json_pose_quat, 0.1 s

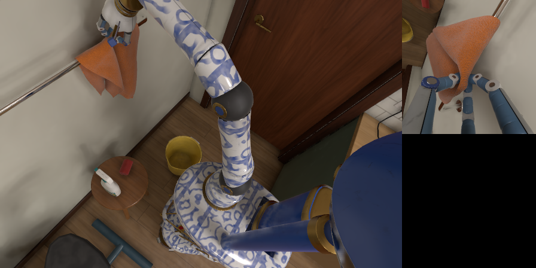R 640 -57 1304, 53 1 -85, 85 0 53, 4, tips 0 -19 145, 6 0 147, -5 0 147. Camera 154 325 1810, 12 -48 -87, -81 -56 20
{"arm": {"position": [0.640, -0.057, 1.304], "rotation": [0.192, 0.679, 0.681, 0.196], "gripper": 0.004, "thumb": [0.000, -0.019, 0.145], "index": [0.006, 0.000, 0.147], "middle": [-0.005, 0.000, 0.147]}}

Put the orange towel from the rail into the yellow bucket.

{"arm": {"gripper": 0.006, "thumb": [0.000, -0.014, 0.143], "index": [-0.008, -0.005, 0.139], "middle": [0.008, -0.005, 0.139]}}
